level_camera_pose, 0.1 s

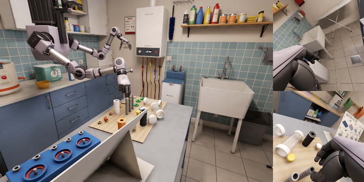R -63 339 888, 0 100 0, 33 0 -95, 24, tips 15 27 125, 22 66 125, 5 67 125, -11 40 66, -27 38 59. L -130 73 1671, 0 100 0, -100 0 0, 96, tips 15 12 123, 26 -105 124, 5 -106 125, -16 -106 122, -40 -102 103. Base. Camera 496, 0 33 94, 100 -1 0
R484585472500600500533500405024t500500500i500500500m500500500r500500500l500500500 L468518668500600500400500500096t500500500i500500500m500500500r500500500l500500500 B500500500

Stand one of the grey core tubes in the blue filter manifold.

R484588472500600500532500405024
